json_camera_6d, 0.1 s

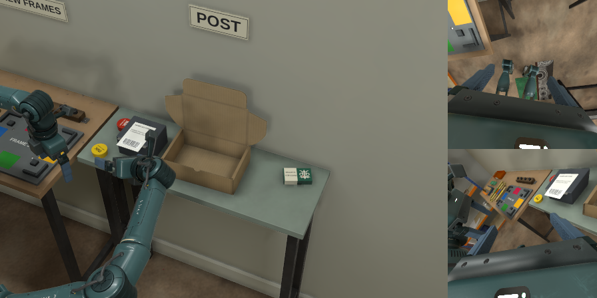R -274 29 1462, -59 -15 79, 80 -5 59, 110. L -448 44 1477, 0 71 71, 70 50 -51, 110. Base. Camera 1266, 0 -71 -71
{"right": {"position": [-0.274, 0.029, 1.462], "rotation": [0.048, -0.987, -0.156, 0.804, -0.055, 0.592], "gripper": 0.110}, "left": {"position": [-0.448, 0.044, 1.477], "rotation": [0.716, -0.493, 0.494, 0.698, 0.504, -0.509], "gripper": 0.110}, "base": [0.000, 0.000, 0.000]}

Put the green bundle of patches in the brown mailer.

{"right": {"position": [-0.254, 0.061, 1.469], "rotation": [-0.314, -0.944, -0.103, 0.794, -0.320, 0.517], "gripper": 0.110}, "left": {"position": [-0.448, 0.044, 1.477], "rotation": [0.716, -0.493, 0.494, 0.698, 0.504, -0.509], "gripper": 0.110}, "base": [0.000, 0.000, 0.000]}
